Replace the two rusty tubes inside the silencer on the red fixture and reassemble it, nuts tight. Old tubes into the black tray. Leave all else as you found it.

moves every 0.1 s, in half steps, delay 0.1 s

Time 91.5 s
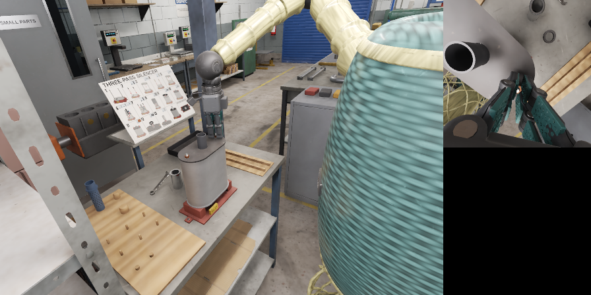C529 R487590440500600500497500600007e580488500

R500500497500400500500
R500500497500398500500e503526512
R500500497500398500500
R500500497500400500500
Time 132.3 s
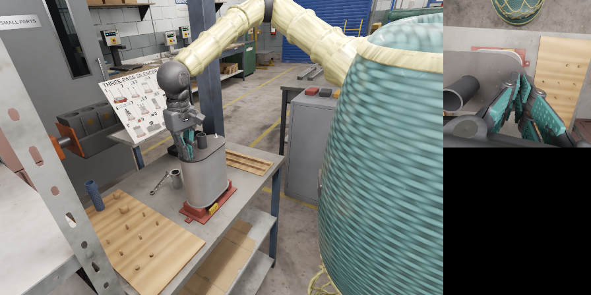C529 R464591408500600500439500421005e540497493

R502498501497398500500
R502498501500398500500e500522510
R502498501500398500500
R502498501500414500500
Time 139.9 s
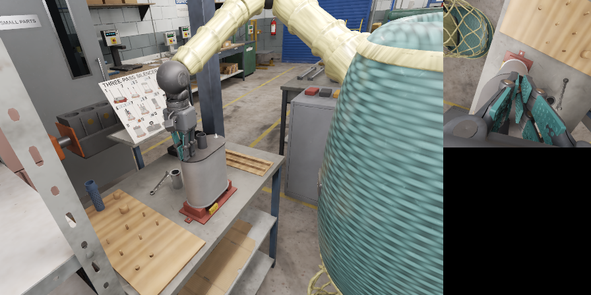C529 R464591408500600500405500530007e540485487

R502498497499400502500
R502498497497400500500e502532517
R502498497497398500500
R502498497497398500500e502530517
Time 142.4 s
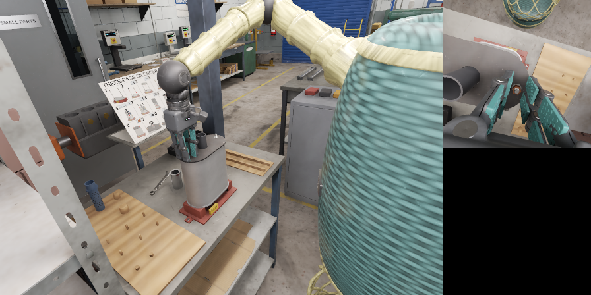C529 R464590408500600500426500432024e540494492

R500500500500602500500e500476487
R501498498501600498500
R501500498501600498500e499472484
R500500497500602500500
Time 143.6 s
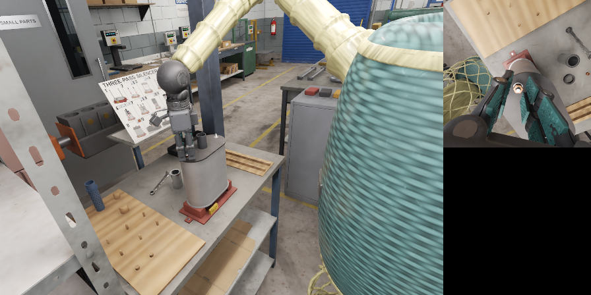C529 R464590408500600500506500600024e540471477

R502500501501606498500e499456459
R500498500501610498500
R498498499500612500500e497448445
R500498497500614500500e495448441
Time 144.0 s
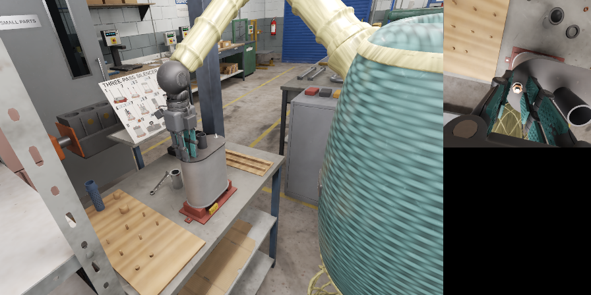C529 R464591408500600500571500571024e540463469

R501500498501616498500e493446432
R500500500501616498500
R500500500500616500500e491444416
R500498500500616500500
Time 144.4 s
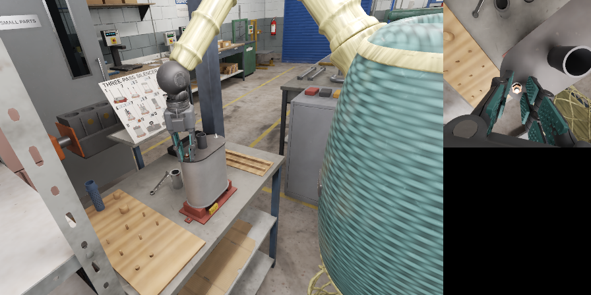C529 R464591408500600500598500479024e538448449

R500498500500588500500e491462428
R500498500500540500500
R500500500500510500500
hold
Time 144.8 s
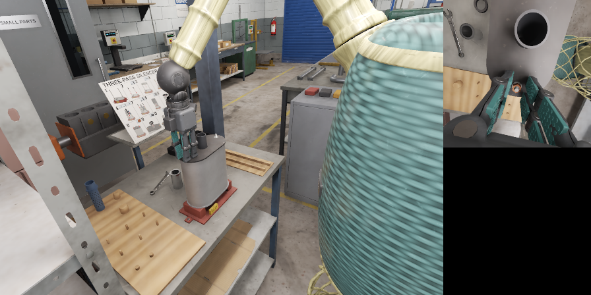C529 R464590408500600499574500433024e537443440

hold
R500498497501492498476
R501500498500480500500
R500500500500442500500e507526550
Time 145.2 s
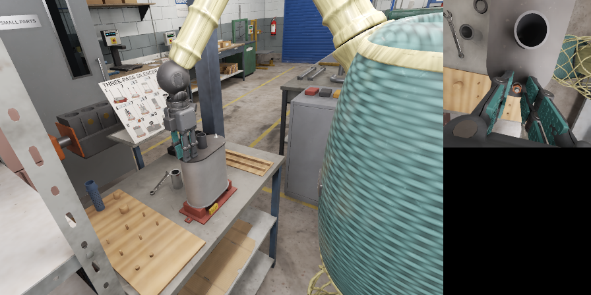C529 R464590408500600500577500436012e537443441

R500500497500404500500e510546583
R500500497499386502500
R500500497497382500500e510560590
R500500497497384500500e508564586
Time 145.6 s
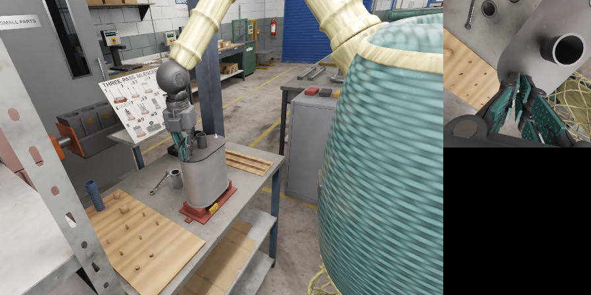C529 R464590408500600501600500502006e539454458

R500500497497388500500e506562578
R500500497497388500500
R501498496497388500500e507558560
R501498496497390500500
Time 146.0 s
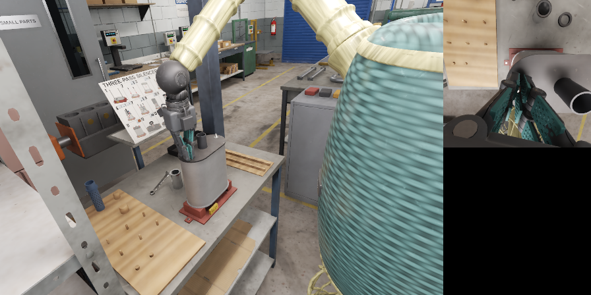C529 R464590408500600501571499570005e539463469

R501498496497392500500e504552548
R501498496497394500500
R501498496497394500500e504548541
R501498496497394500500
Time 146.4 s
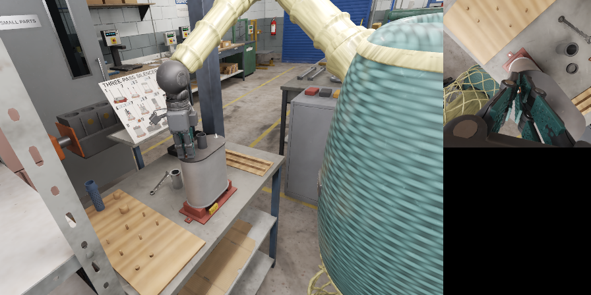C529 R464590408500600501486499599005e540476481

R501498496497394500500e503544532
R501498496497396500500
R502498497497398500500e503540525
R502498497497398500500
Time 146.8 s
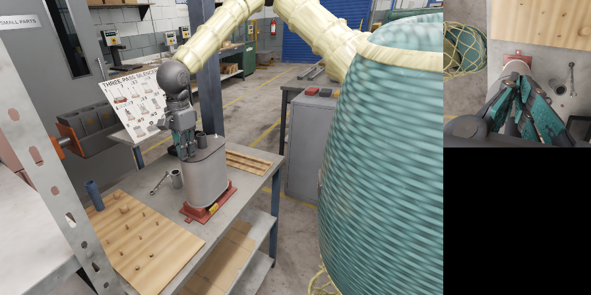C529 R464590408500600501425500566005e540482485

R502498497497398500500e502536521
R502498497497398500500
R502498497497400500500e501534518
R502498497497400500500
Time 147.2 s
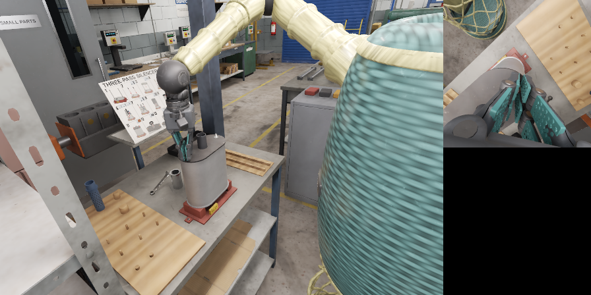C529 R464590408500600500400500494005e540489489

R502498497497398500500e501530516
R502498497499398502500
R501498498499400502500e502530514
R501498498499400502500
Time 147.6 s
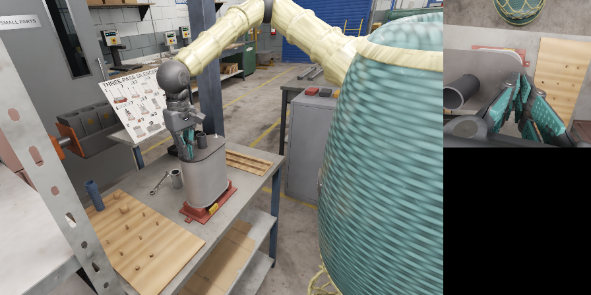C529 R464590408500600500441500419005e540497493

R501498498499398502500e502526511
R501498498499398502500
R500498497497400500500e500524510
R500498497498418499500
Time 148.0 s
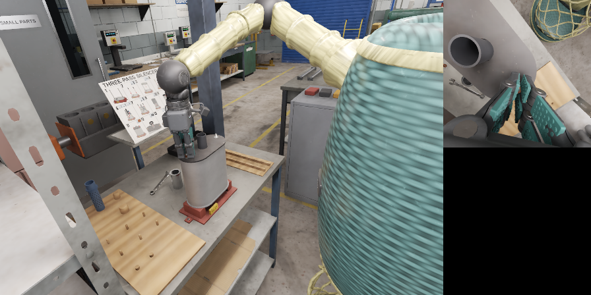C529 R464590408500600500505500400005e540500495

R500498497500458500500
hold
hold
R501498498498506499518
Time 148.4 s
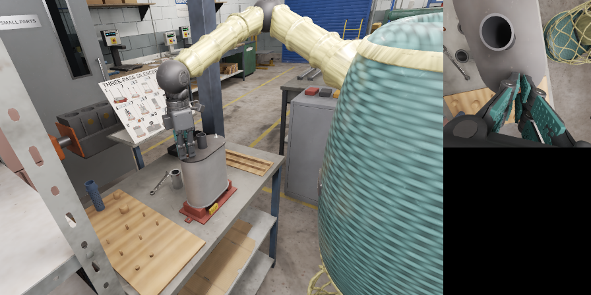C529 R464590408500600501541500409005e540502495

R501498498498518499500
R501498498500552500500e503496500
R501500498500586500500
R501500498500598500500e502480491
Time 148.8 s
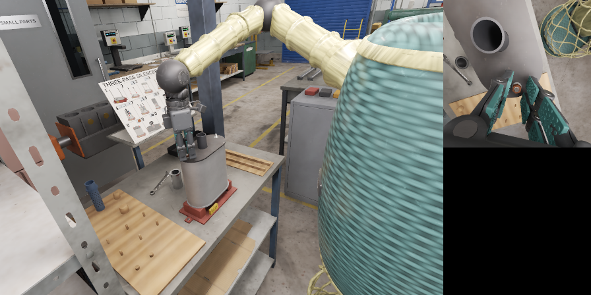C529 R464590408500600500514500401024e540501495

R500500500501600498500
R500500497501602498500e498476489
R500498497500602500500e500480490
R500498500500600500500e502480491
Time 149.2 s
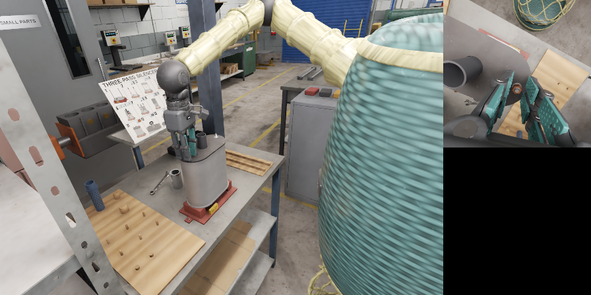C529 R464590408500600500449500414024e540497493

R500500500501600498500
R501500498501602498500e500474487
R500498497500602500500
R500498497500600500500e501474486
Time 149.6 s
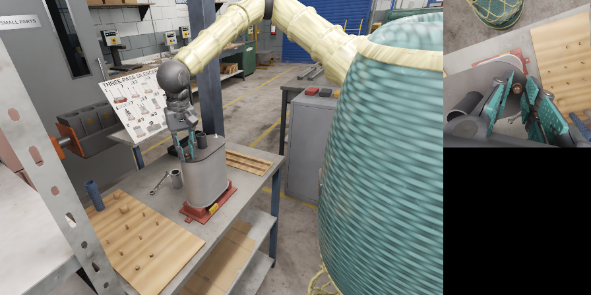C529 R464590408500600500401500485024e541490490

R500498500501600498500
R500500500501602498500e499470482
R500500497501602498500
R500500497501602498500e498468479
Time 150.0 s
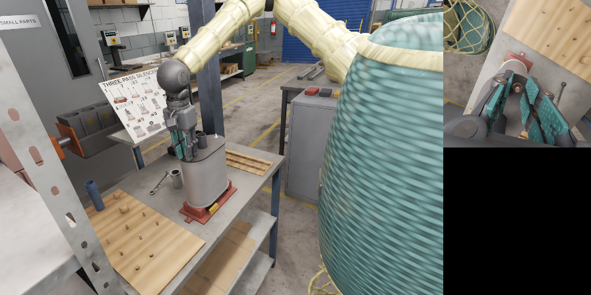C529 R464590408500600500419500558024e540483486

R500498500500604500500
R500498500500606500500e501464476
R500498500501606498500
R498500499501606498500e498458466
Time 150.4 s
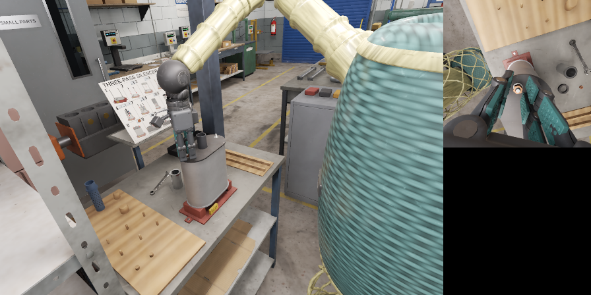C529 R464590408500600500486500599024e540474480

R500500497501606498500e498460466
R500498500500606500500
R500498500500608500500e499450454
R501500498501610498500e496452449
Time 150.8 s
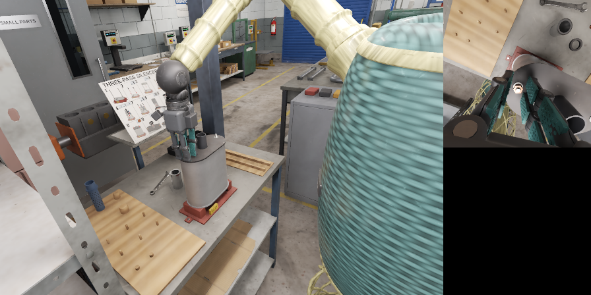C529 R464590408500600500554500584024e540467473

R500500500501610498500e495448444
R500498500501612498500e495444436
R501498498501614498500e493444427
R501500498500616500500e492444418
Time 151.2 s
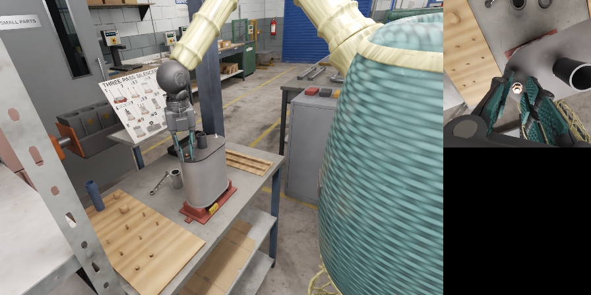C529 R464590408500600500599500515024e539455461

R498500499502616501500e492444411
R500498500501594498500
R500498500500546500500
hold
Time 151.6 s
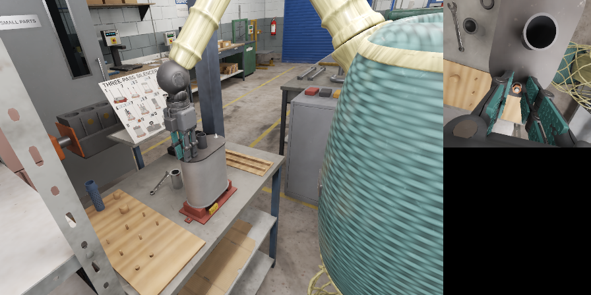C529 R464590408500600500578500437024e537444443

R502502501500500500500
hold
R500500497500496500476
R500498497500492500500e500498497
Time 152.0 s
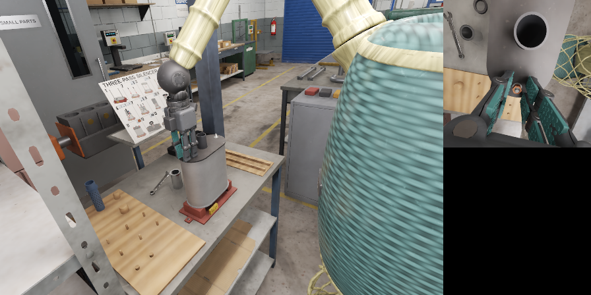C529 R464590408500600500574500433024e537444442

R502498501500474500500e499498494
R501498498500440500500
R500498497500418500500e507532558
R500498497500402500500e508546579
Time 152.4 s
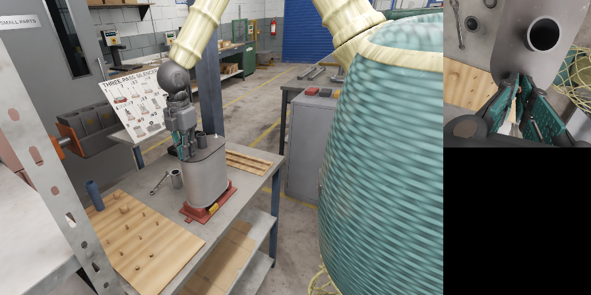C529 R464590408500600500592500460008e538446447

R500498497499390502500
R500498497499384502500e509560587
R500498497499382502500
R500498497497384500500e507562573
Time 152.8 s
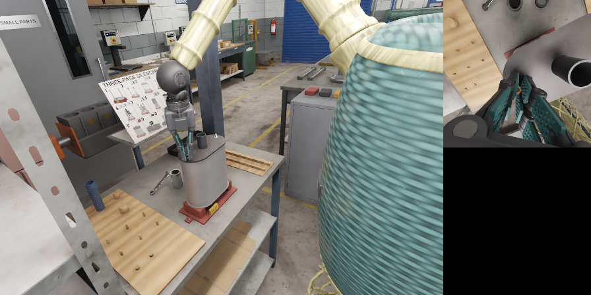C529 R464590408500600501591500542007e539458464

R500498497497388500500e506562565
R500498497497392500500e507558558
R501498496497394500500
R501498496497394500500e503548542
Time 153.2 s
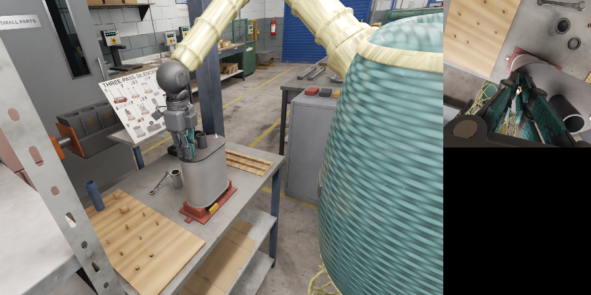C529 R464590408500600500528500596007e540470476

R501498496499394502500e503550542
R501498496497394500500
R501498496497394500500e503544532
R502498497499394502500
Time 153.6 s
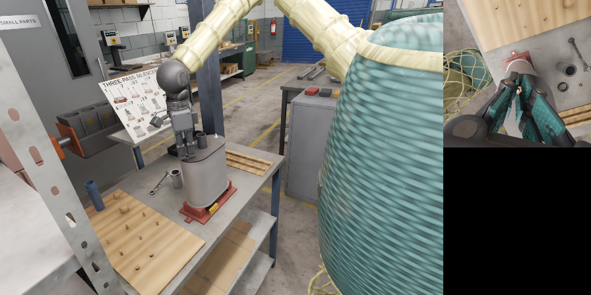C529 R464590408500600500450500586007e540479483

R502498497497396500500e502540527
R502498497498398499500e501540526
R502498497499400502500
R502498497499400502500e503532520
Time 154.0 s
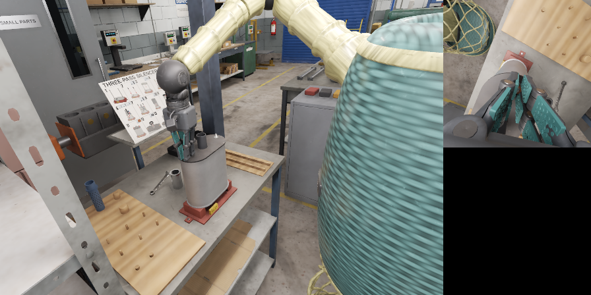C529 R464590408500600500406500534007e540485487

R501498498500398500500
R501498498498398499500e500530517
R501498498500400500500
R501496498499400502500e502528514
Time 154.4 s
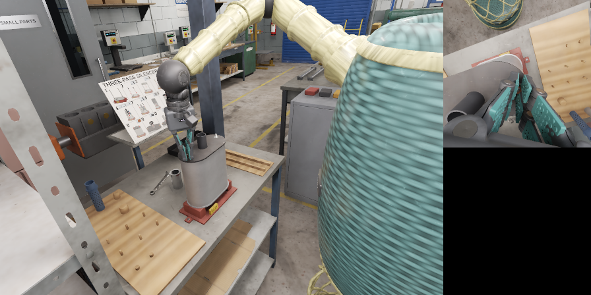C529 R464590408500600500409500458007e540492491

R501496498500398500500
R501496498500398500500e500528513
R501496498497400500500
R501496498497400500500
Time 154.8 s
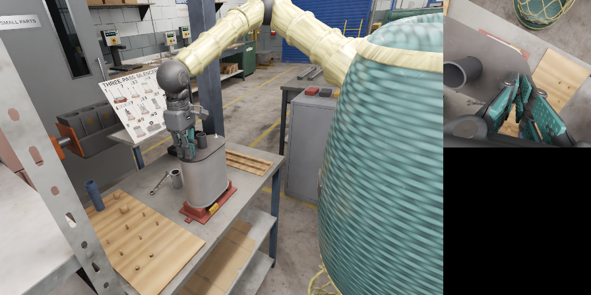C529 R464590408500600501465501406007e540497493

R501496498500398500500e498522509
R501496498500414500500
R501498498499454502500
hold
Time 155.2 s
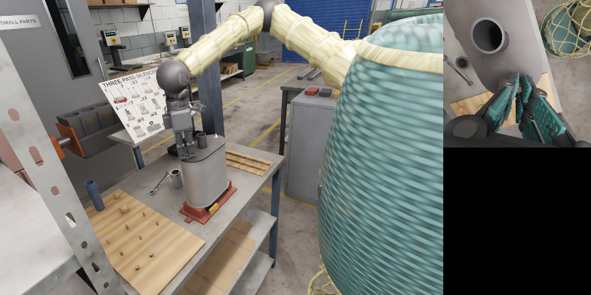C529 R464590408500600500539500408007e540502495

hold
R501498498500506500516
R501498498500518500500
R501498498500552500500e501492498
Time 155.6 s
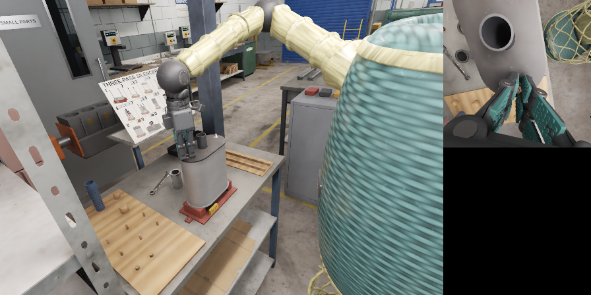C529 R464590408500600500540500408008e540502495

R501498498500586500500
R500500500498598499500e502480491
R500500500501600498500e502482494
R500498497501602498500
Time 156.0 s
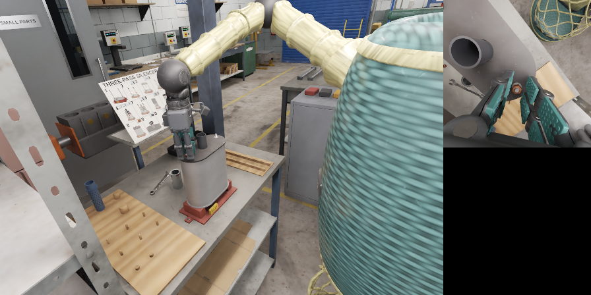C529 R464590408500600500476500403024e541498494

R500500497500602500500e501474488
R500498497500600500500
R501500498501600498500e500478490
R500498500501602498500
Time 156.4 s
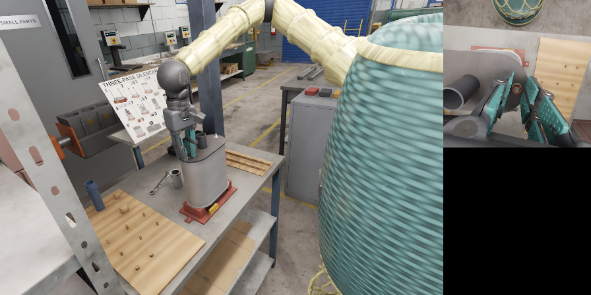C529 R464590408500600499420500440024e541493492

R500500500500602500500e501472486
R500498497500600500500
R501498498501600498500e499472482
R500498500501602498500
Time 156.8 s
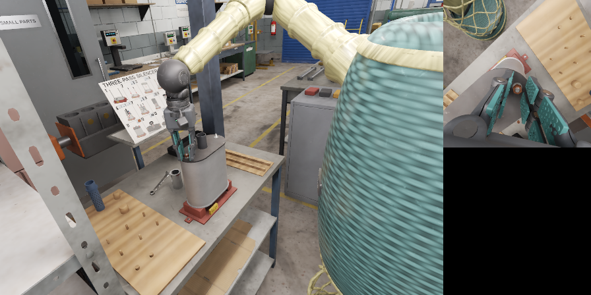C529 R464590408500600499401500513024e541487489

R498500499500602500500e500468480
R498500499500602500500
R501500498501604498500e498464476
R500498497501606498500
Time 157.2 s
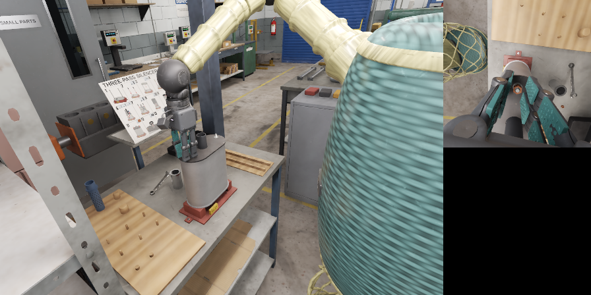C529 R464590408500600500439500579024e541480484

R498498499500606500500e500460470
R500498500500606500500e501460468
R500500500501606498500e498458463
R500500500501606498500
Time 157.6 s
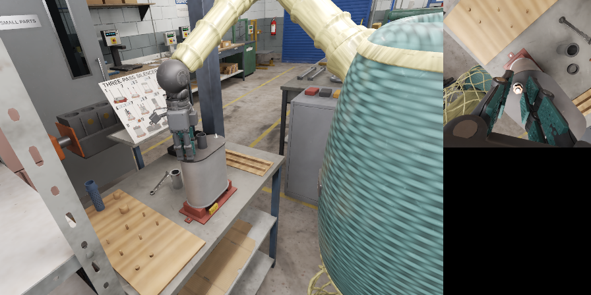C529 R464590408500600500526500597024e540469475

R498498499500608500500e499450452
R500498497500612500500e497450448
R501500498501614498500
R500498500501616498500e493442430
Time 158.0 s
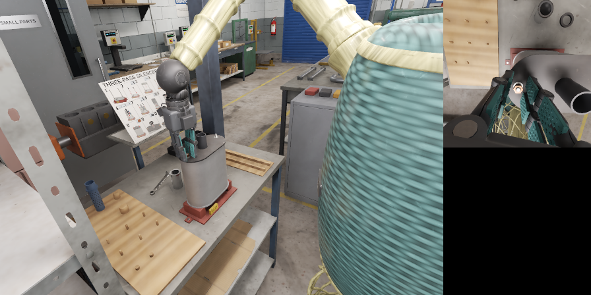C529 R464590408500600500590500545024e539457462

R498498499500616500500
R500500500500616500500e494446418
R503500500501616498500e492450411
R500498500500590500500
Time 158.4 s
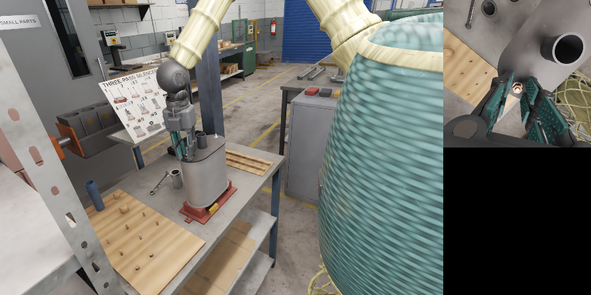C529 R464590408500600500591500458024e537445444

R498498499500542500500
hold
hold
hold
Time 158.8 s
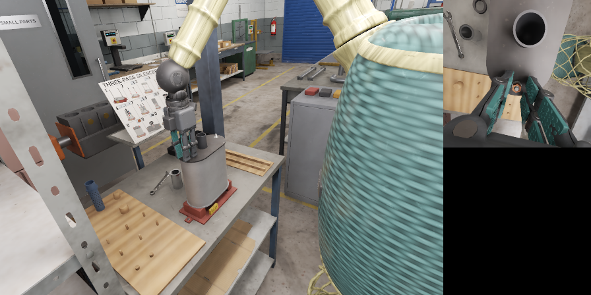C529 R464590408500600499574499433024e537442439

hold
R500498497502494501476
R500500500502480501500e501508518
R500500500500442500500
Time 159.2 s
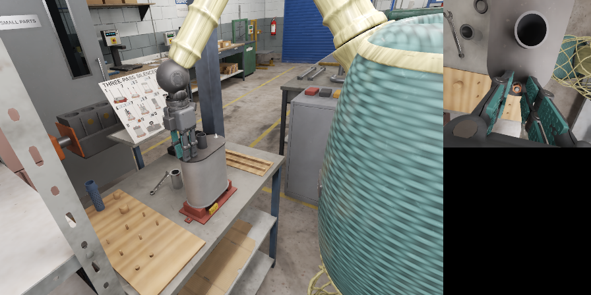C529 R464590408500600500576500434021e537442439

R500500500498404499500e509546584
R498498499498386499500e510558596
R498498499497384500500e510560590
R500498497499386502500e508560582
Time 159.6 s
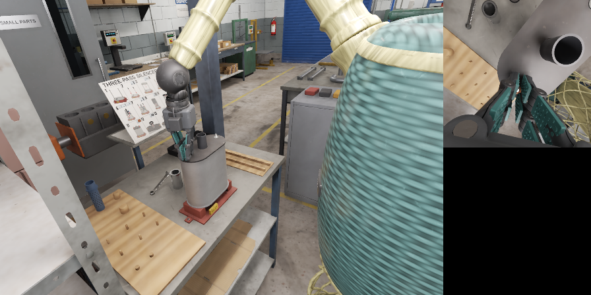C529 R464590408501600500600499503006e539454459

R500498497499388502500
R500498497497388500500e506558565
R500498497497388500500e506558562
R500498497497390500500e505556554
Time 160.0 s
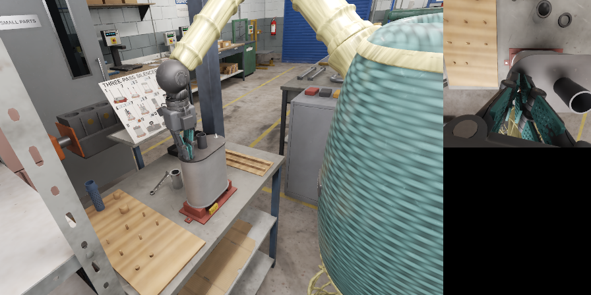C529 R464590408500600501563499578006e540466472

R500498497497394500500e505552546
R500498497497396500500e503550542
R500498497497394500500
R500498497497394500500e501542531
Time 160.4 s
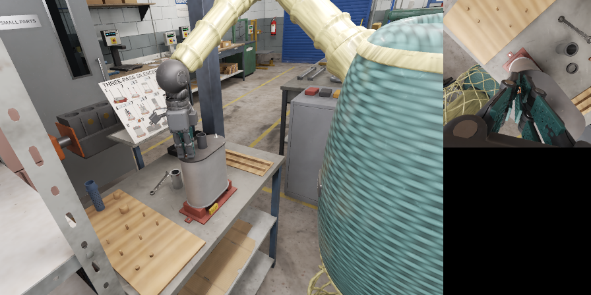C529 R464590408500600501496499600005e540474479

R501498496497394500500e503546532
R501498498497394500500
R501498498497398500500e503536525
R501498498499400502500e502538524
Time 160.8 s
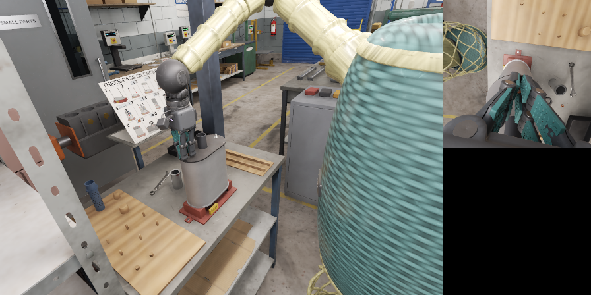C529 R464590408500600500419500558005e540484486

R501498498499398502500
R501498498497398500500e501532518
R501498498497398500500e503534520
R501498498499400502500
